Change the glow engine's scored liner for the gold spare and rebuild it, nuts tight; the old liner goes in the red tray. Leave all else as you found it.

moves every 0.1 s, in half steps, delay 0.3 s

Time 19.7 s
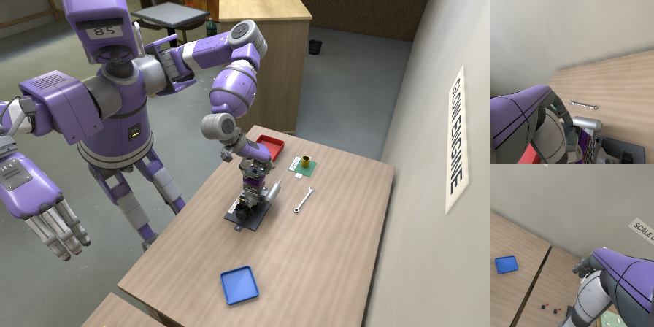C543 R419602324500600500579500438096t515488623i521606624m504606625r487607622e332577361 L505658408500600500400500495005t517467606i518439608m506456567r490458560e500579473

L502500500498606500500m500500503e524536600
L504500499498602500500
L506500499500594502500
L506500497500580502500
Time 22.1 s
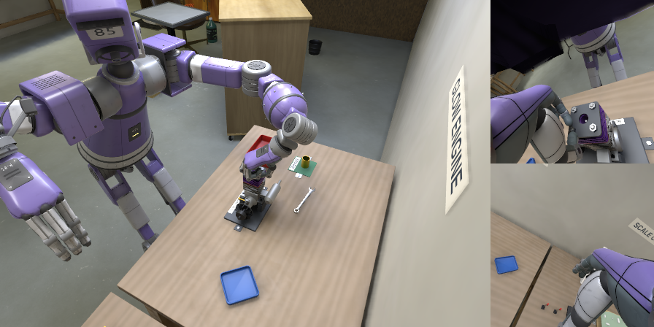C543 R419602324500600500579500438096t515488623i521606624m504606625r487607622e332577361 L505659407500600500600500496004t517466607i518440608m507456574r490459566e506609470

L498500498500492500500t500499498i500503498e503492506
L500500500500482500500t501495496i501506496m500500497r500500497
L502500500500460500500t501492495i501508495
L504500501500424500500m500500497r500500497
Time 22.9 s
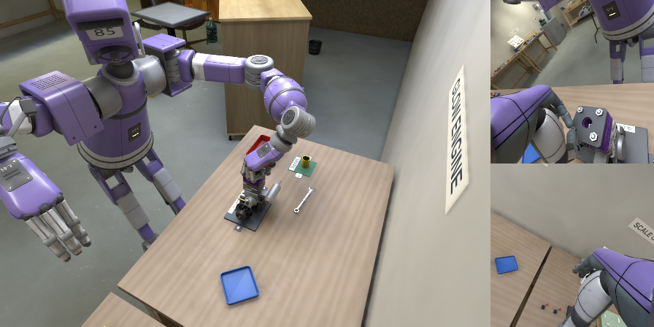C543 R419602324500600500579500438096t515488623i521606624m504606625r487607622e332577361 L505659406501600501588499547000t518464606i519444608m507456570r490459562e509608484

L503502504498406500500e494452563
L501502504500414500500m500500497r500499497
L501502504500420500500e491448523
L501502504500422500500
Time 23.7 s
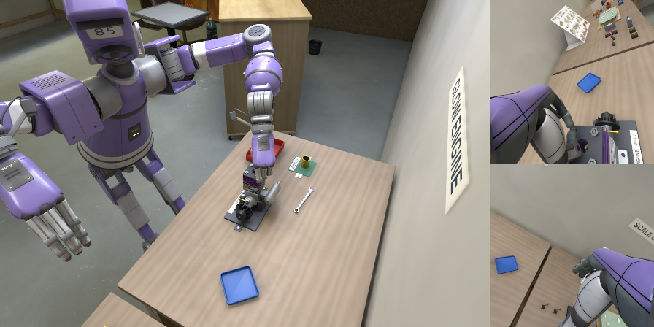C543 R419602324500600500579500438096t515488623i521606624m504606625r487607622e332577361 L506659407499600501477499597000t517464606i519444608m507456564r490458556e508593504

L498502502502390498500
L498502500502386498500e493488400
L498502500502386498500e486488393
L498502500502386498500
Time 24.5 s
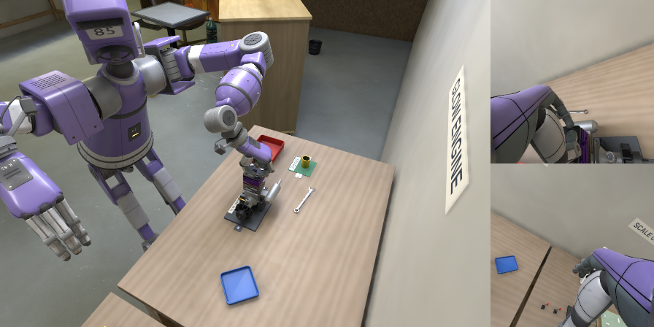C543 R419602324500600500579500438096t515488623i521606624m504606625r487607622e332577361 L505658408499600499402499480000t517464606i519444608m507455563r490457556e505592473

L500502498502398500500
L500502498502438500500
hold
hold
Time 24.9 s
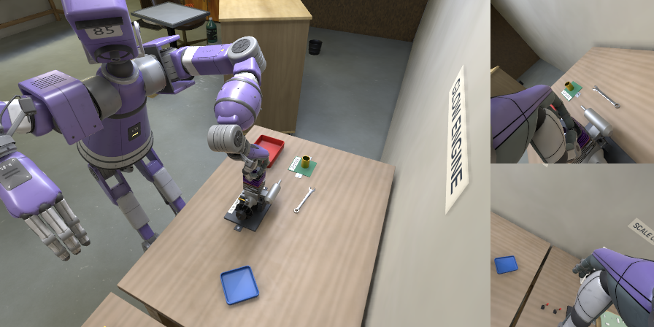C543 R419602324500600500579500438096t515488623i521606624m504606625r487607622e332577361 L505658408500600499445499417000t517464606i519444608m507455563r490457556e497590458

hold
L502502498t501495497i501506496
L502502498500504500500t500499499i500502499
L502502498500512500500t500501500i500499500
L502500498502528500500t500502500i500498500
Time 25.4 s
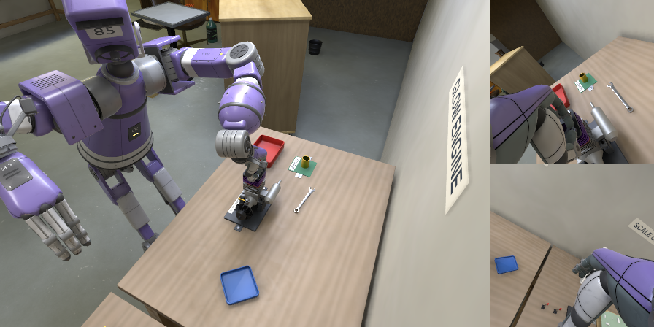C543 R419602324500600500579500438096t515488623i521606624m504606625r487607622e332577361 L505658408500600499453499412000t517464606i519444608m507455563r490457556e497591457

L502498500502562500500t500503501i500498500e507478523
L502496500500594500500t500503500i500497500
L502496502500612500500t500501500e521464568
L503500504500612500500i499497500m500501505r500502504
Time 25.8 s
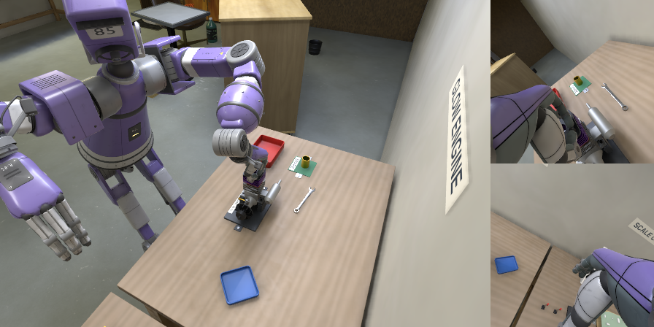C543 R419602324500600500579500438096t515488623i521606624m504606625r487607622e332577361 L505659408500600500434500424003t517466606i518442608m507455563r490457556e498589459

L502498502500614500500m500502507r500501505e526482591
L502496500500614500500t501500501i500499500m500502508r500500506
L502500500500614500500m500500506r500501506e522500602
L502502500500614502500m500499504
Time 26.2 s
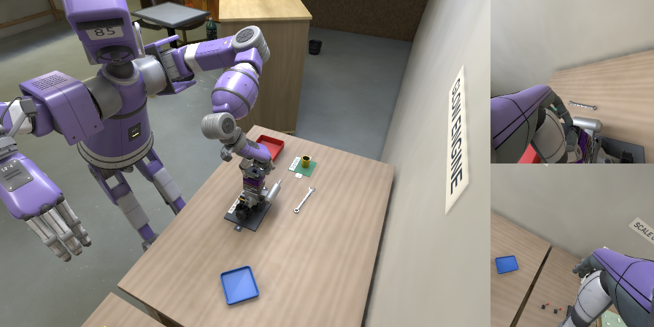C543 R419602324500600500579500438096t515488623i521606624m504606625r487607622e332577361 L505658408500600500400500497005t517467606i518439608m507456567r490459559e502584474

L502500500500614502500r500501503e513518597
L504502499498610502500m500500502e504510576
L506500497498598502500r500500501
L504500497498580500500
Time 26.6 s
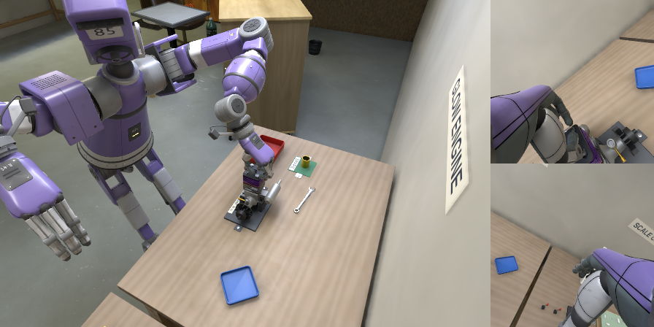C543 R419602324500600500579500438096t515488623i521606624m504606625r487607622e332577361 L505658408500600502430499571005t518467607i518438608m507456573r490460565e506585495

L503500495498572500500
L503500495500570500500e514552510
L502500498500574500500e517580504
L502502500500576500500e515586492
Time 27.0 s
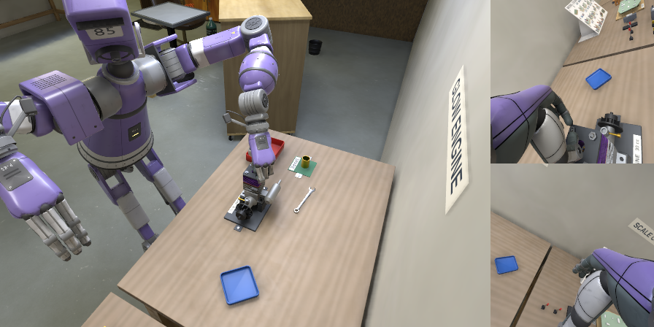C543 R419602324500600500579500438096t515488623i521606624m504606625r487607622e332577361 L506658407500600501492499600005t518467607i518438608m507457574r490460566e507587502

L500502498500588500500e512584468
L500500498500602500500
L498502498500612500500
L497498496498616500500
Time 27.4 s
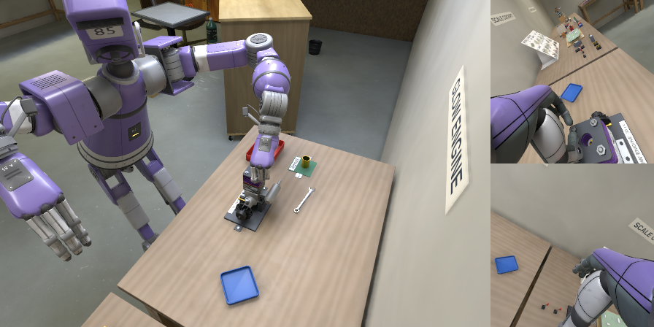C543 R419602324500600500579500438096t515488623i521606624m504606625r487607622e332577361 L506658407500600501541499591005t518467607i518438608m507457574r490460566e510604500

L495502497500614500500e482506385
L494504497500616500500e473492378
L496504499502580498500
L500502500502538498500
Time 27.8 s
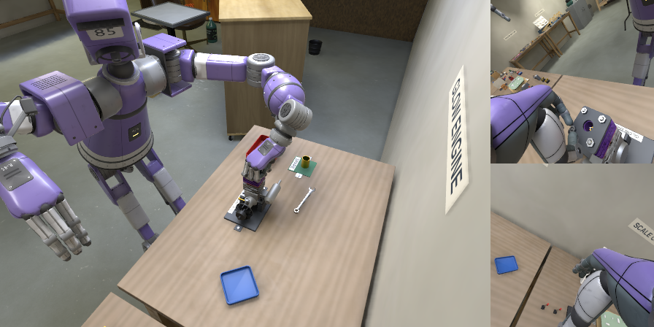C543 R419602324500600500579500438096t515488623i521606624m504606625r487607622e332577361 L506658407500600500595500532005t518467607i518438608m507457574r490460566e508610480

hold
hold
L498500498t500499500i500502500
L498500498502498498500t500495500i501505500
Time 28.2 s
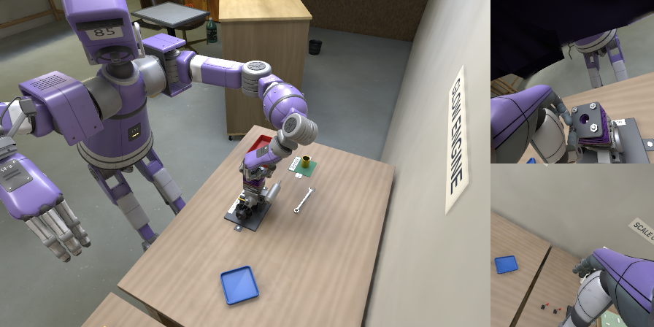C543 R419602324500600500579500438096t515488623i521606624m504606625r487607622e332577361 L505659407499600500600500496005t518467607i518438608m507457574r490460566e505610470

L498500498500496498500i501505500
L500500500500494498500i500505500
L500500500500484500500t500503500
L500500500500470500500t500499498i500503498m500500499
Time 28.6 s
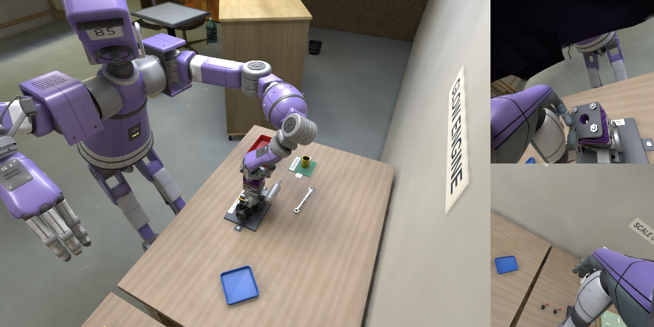C543 R419602324500600500579500438096t515488623i521606624m504606625r487607622e332577361 L505659406501600500600499498000t518464607i519442608m507457574r490460566e506609470

L502502500500436500500t500495496i501506496m500500497r500500497e517498564
L506500499500404500500t501491495i502508495
L506500503500388500500m500500497r500500497e518488606
L505500503498388500500t501491496i502509495m500500497r500500497
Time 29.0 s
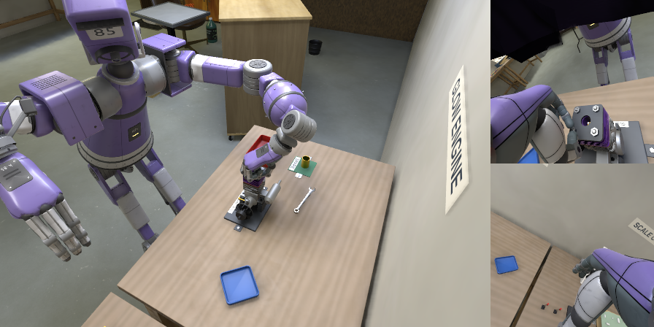C543 R419602324500600500579500438096t515488623i521606624m504606625r487607622e332577361 L505659406501600501598499522000t517465606i519444608m507457573r490460565e508609477

L503500504498394500500m500500497e502472591
L503500504498402500500m500500497r500500497e497458565
L501502504498408500500m500500497r500499497
L501502504498416500500e492450531
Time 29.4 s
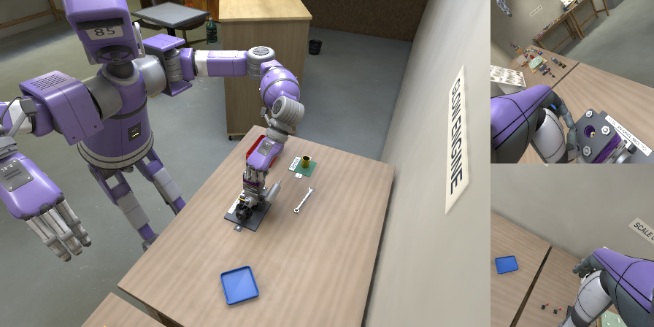C543 R419602324500600500579500438096t515488623i521606624m504606625r487607622e332577361 L506659406501600501553498585000t517465606i520444608m507457569r490460561e510606497

L498502502500422502500m500500497r500499497
Re500500500 L498502502502420502500e498484500
L498502502500416500500
L498502502500410498500m500499498r500499499
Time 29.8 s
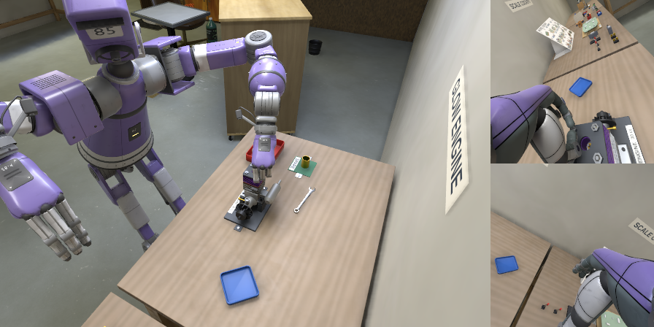C543 R419602324500600500579500438096t515488623i521606624m504606625r487607622e332577361 L506659407499600501493499600000t517465606i520444608m507456566r490458558e509596504

L498502502500400498500
L498502500502392498500
L498502500502388498500e493490400
L498502500502384498500
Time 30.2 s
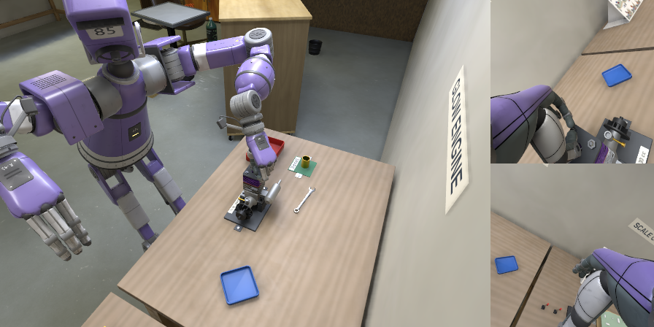C543 R419602324500600500579500438096t515488623i521606624m504606625r487607622e332577361 L506659408498600500434499575000t517464606i520444608m507456563r490457556e509595499

L498502498502384498500e482498395
L496502499502384500500e474496399
L496502499502388500500e463476402
L498502498502386500500e451454404
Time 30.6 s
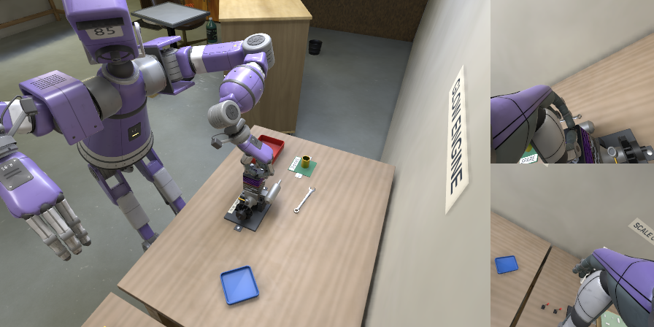C543 R419602324500600500579500438096t515488623i521606624m504606625r487607622e332577361 L506659408499600499400499502000t517465606i520444608m507455563r490457556e507594479

L497502496502386498500e454472417
L499502496502394498500t503491496
L499502496502434500500
L502502498
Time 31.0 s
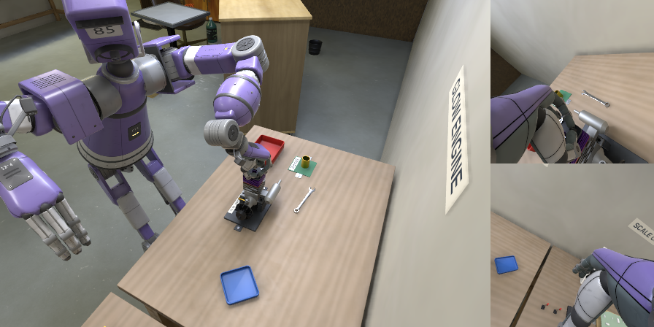C543 R419602324500600500579500438096t515488623i521606624m504606625r487607622e332577361 L505658408499600498429499429000t517464606i520444608m507455563r490457556e498588461

hold
hold
Lt501494498i500507496
L501502496500502500500t501498499i500502499
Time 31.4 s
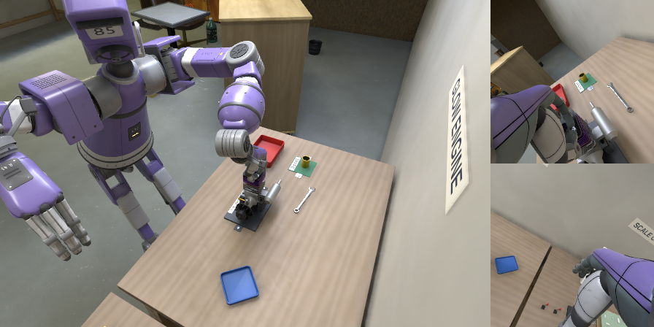C543 R419602324500600500579500438096t515488623i521606624m504606625r487607622e332577361 L504658408500600499453499412000t518464606i520444608m507455563r490457556e497591457

L501500496500512500500t500501500i500499500
L502500498500528500500t500502500e501486506
L504498499502562500500t500503501i500498500
L502496500502594500500t500503501i500498500
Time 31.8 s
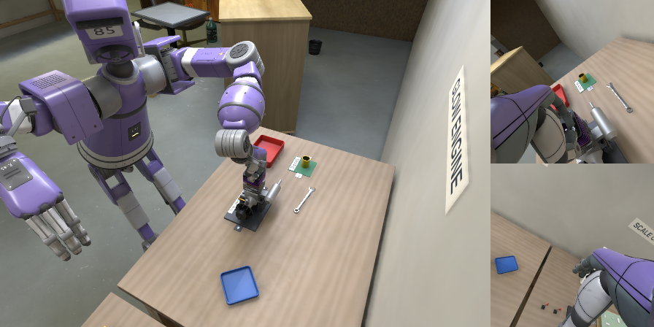C543 R419602324500600500579500438096t515488623i521606624m504606625r487607622e332577361 L504658408500600499450499413000t517464605i519443609m507455563r490457556e497590457

L502496502500610500500t500501500i500498500e521468566
L502498502500614500500i500497500m500500502r500501502
L502500502500614500500i499498499m500501506r500501505
L502500500500612502500m500502507r500501505e525492596
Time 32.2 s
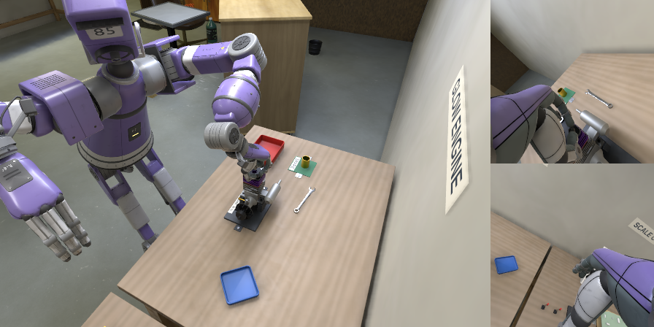C543 R419602324500600500579500438096t515488623i521606624m504606625r487607622e332577361 L505658408500600499410499456004t517467606i520441609m507455563r490457556e500585465

L502500500500614502500m500501507r500501506
L502500500500612500500m499500505r500501505e518508603
L504502499500612500500m499499504r500501504
L504500499498606502500e504508574
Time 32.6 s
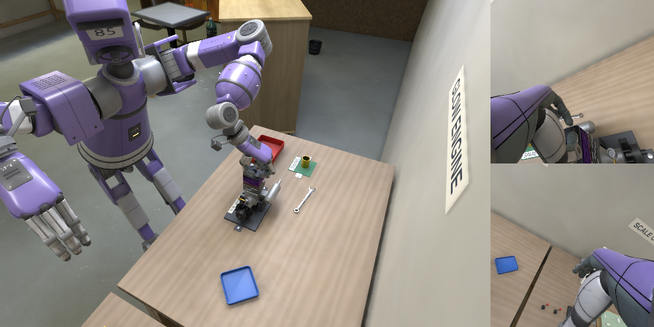C543 R419602324500600500579500438096t515488623i521606624m504606625r487607622e332577361 L505658408499600500407499537004t517467606i519439608m507457570r490459562e505583485

L504500499498594502500r500500501
L504498497498578500500
L503500495500572500500t500500501
L503500495500572500500e513552508
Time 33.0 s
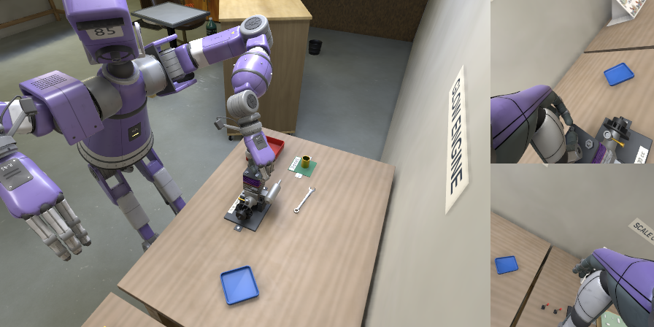C543 R419602324500600500579500438096t515488623i521606624m504606625r487607622e332577361 L505658408500600501460499591004t517467606i519439608m506456574r490460565e506585500

Re500500500 L504500497500574500500i499500500e517580506
L502502500500578502500e517592492
L500500498498588502500e512586468
L498502498500602500500
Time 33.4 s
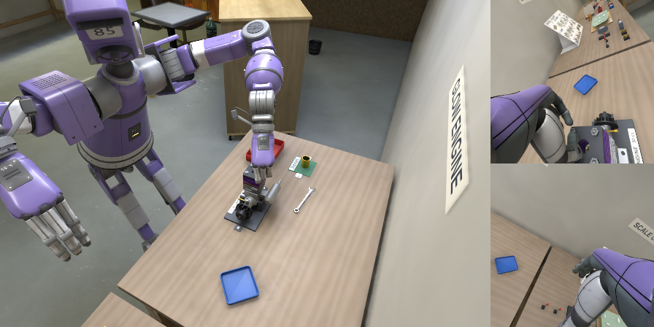C543 R419602324500600500579500438096t515488623i521606624m504606625r487607622e332577361 L506658407500600502511498599005t517467607i518439608m506456574r490460566e508595503

L497500496500612498500
L497500496500616500500
L495502497500616500500e483508387
L496504499500614500500e474492384
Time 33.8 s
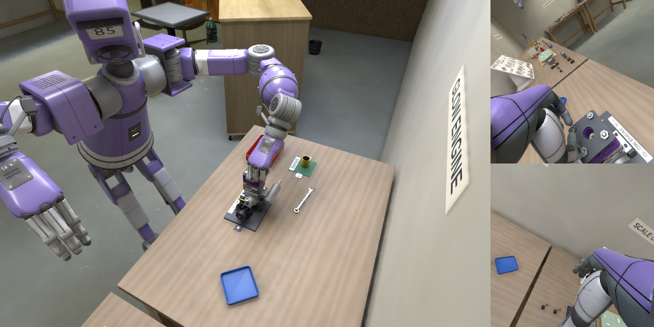C543 R419602324500600500579500438096t515488623i521606624m504606625r487607622e332577361 L506658407501600501573499568005t517467607i518438608m506456574r490460566e510609492

L498504498500582498500
L500500498502538498500
hold
hold
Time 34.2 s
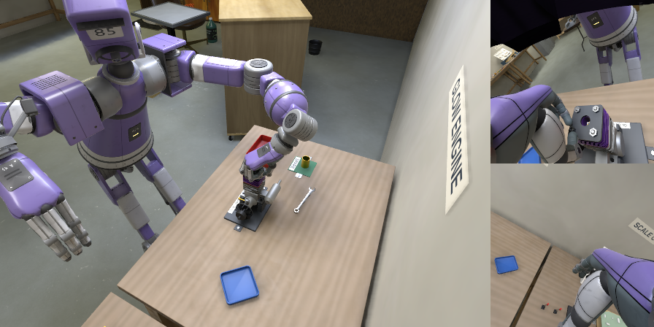C543 R419602324500600500579500438096t515488623i521606624m504606625r487607622e332577361 L505659406499600500600501500005t517467607i518438608m506456574r490460566e506609471

L500498500500498498500i500501500
L498498500t500496500i501505500
L500500500500496498500
L500500500500494500500i500505500
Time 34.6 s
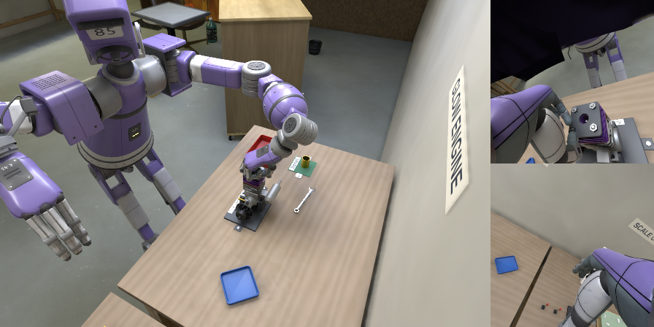C543 R419602324500600500579500438096t515488623i521606624m504606625r487607622e332577361 L505659406500600500600500497005t517467607i518438608m506456574r490460566e505609469

L500500500500484500500t500502500i500505500
L500502500500470500500t500500498i500503498
L502502500500436500500t501495496i501505496m500500497r500500497e517498564
L506502501500404500500t502491495i502507495
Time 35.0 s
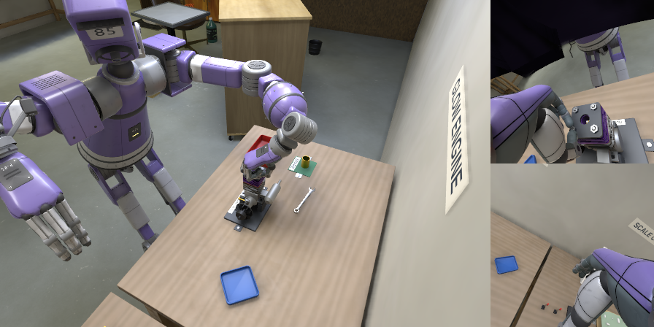C543 R419602324500600500579500438096t515488623i521606624m504606625r487607622e332577361 L505658406501600500600499503000t517465607i518443609m506456574r490460566e506609471

L506500503500390500500t501492496m500500497r500500497e517488609
L505500503500388500500t501491496i502509495m500500497r500500497
L503500504498394500500m500500497
L503500504498402500500m500500497r500500497e497458567
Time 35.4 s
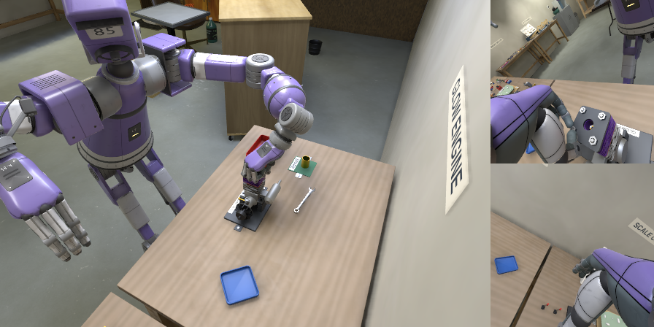C543 R419602324500600500579500438096t515488623i521606624m504606625r487607622e332577361 L506659406501600501581498559000t518464606i519443608m506456571r490460563e510608488

L501500504498408500500m500500497r500499497
L501500504498416500500
L498500502500420500500m501500497r500499498e493460511
Re500500500 L498502502500420500500e498480498
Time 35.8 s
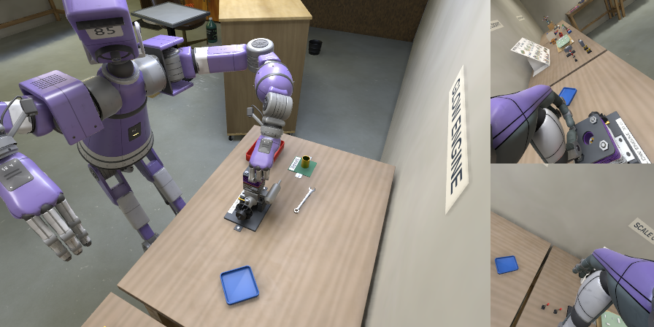C543 R419602324500600500579500438096t515488623i521606624m504606625r487607622e332577361 L506659407500600501522498598000t518464606i520443608m506456567r490459559e509601502

L498502502500416500500m500499498r500499498
L498502502500410500500
L498502502500400498500
L498502500500392498500
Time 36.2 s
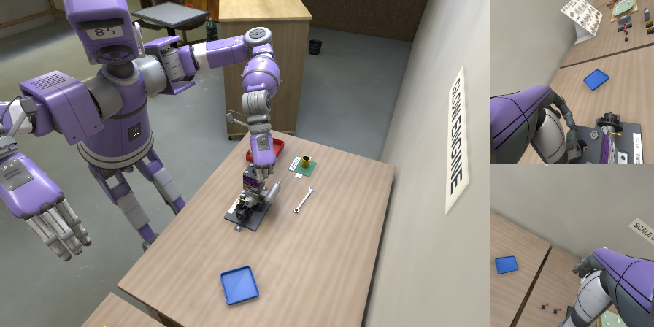C543 R419602324500600500579500438096t515488623i521606624m504606625r487607622e332577361 L506659408499600501464499593000t517464606i520443608m507456564r490458557e509596503

L498502500502386498500e493488400
L498502500502386500500
L498502498502386498500e479496392
L498502498502388498500e474500397
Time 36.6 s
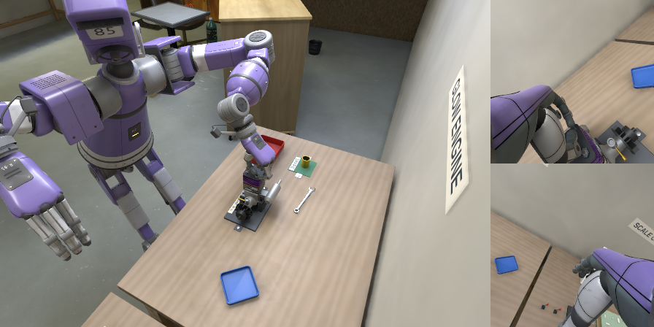C543 R419602324500600500579500438096t515488623i521606624m504606625r487607622e332577361 L506659408498600500409498542000t517464606i520444608m506455564r490458556e508594489

L498502498502388500500e463474402
L498502498502386500500e451454406
L500500498502386498500t503492497m500500499r500499500e454472417
L500500498502396498500
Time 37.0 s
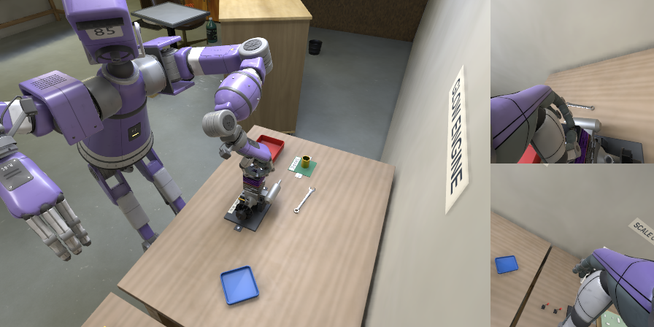C543 R419602324500600500579500438096t515488623i521606624m504606625r487607622e332577361 L505659408498600499407498462000t517464605i520444608m506455564r490458556e503592469

L502502498502434500500
hold
hold
hold
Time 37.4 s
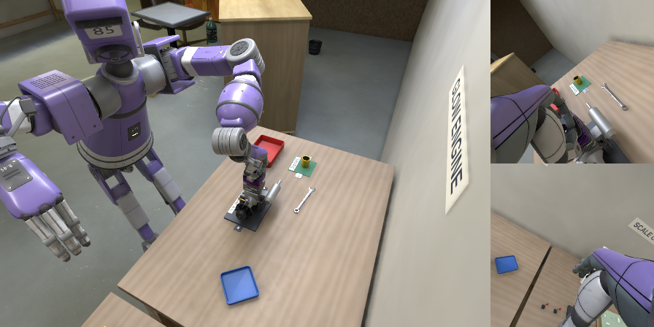C543 R419602324500600500579500438096t515488623i521606624m504606625r487607622e332577361 L504658408500600499452499412000t518464606i520444608m506455563r490457556e497590457

L504502497t502494498i500507496
L504500497500502500500t501498499i500502499
L502500498500512500500t500501500i500499500
L502500498500528500500t500502500
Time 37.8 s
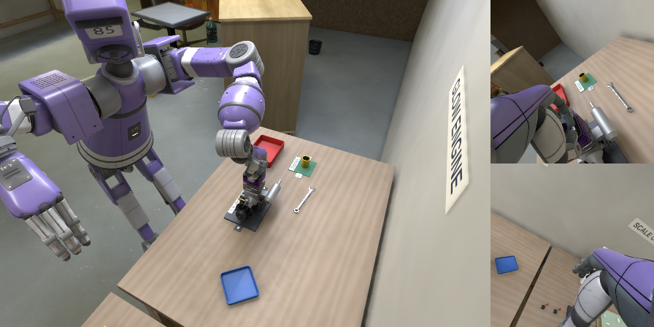C543 R419602324500600500579500438096t515488623i521606624m504606625r487607622e332577361 L504658408500600499453499412000t518464606i520444608m506455563r490457556e497590457

L504498499500562500500t500503501i500498500e508478527
L502496502500594500500t500503500i500498500
L500496502500610500500t500501500i500497500m500500501e519466562
L502498502500614500500i499497500m500501505r500502504
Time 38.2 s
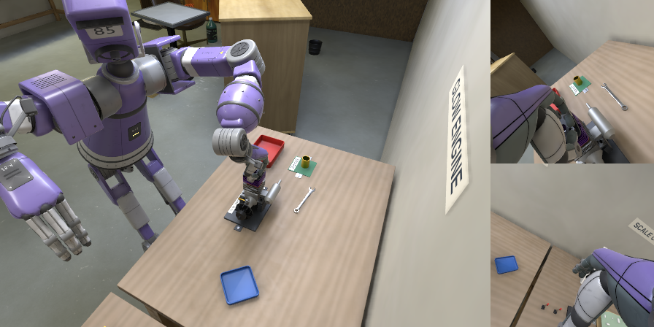C543 R419602324500600500579500438096t515488623i521606624m504606625r487607622e332577361 L505658408499600499434499425002t518466606i520442608m506455563r490457556e498588459

L504498501500614500500m500500506r500501505
L504498499500614500500i498499500m500500506r500501505e525492596
L502502500500614500500m500500506r500501505
L502500500500612500500t500500501m500501505r500501505e518510601
